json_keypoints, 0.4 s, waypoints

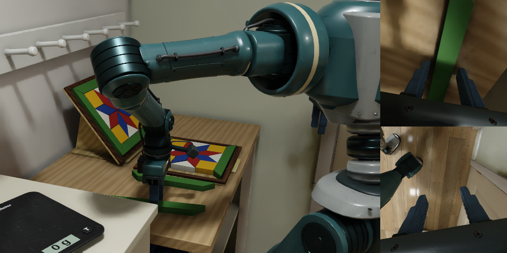R 301 -229 110, 0 1 -100, 88 -47 0, 52. L 260 371 25, 0 0 -100, -77 64 -1, 43. Base. Camera -564 813 567, 79 -51 -35, -53 -85 4
{"right": {"points": [300.6, -229.9, 229.5, 269.1, -212.2, 109.6, 332.4, -245.9, 109.5]}, "left": {"points": [259.8, 371.4, 145.3, 235.9, 390.9, 25.1, 284.5, 350.9, 25.4]}, "base": [0.0, 0.0, 0.000]}

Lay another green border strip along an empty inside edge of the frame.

{"right": {"points": [300.7, -230.0, 229.5, 269.2, -212.3, 109.6, 332.5, -245.9, 109.5]}, "left": {"points": [259.8, 371.5, 146.1, 243.0, 385.2, 25.9, 277.5, 356.8, 26.2]}}
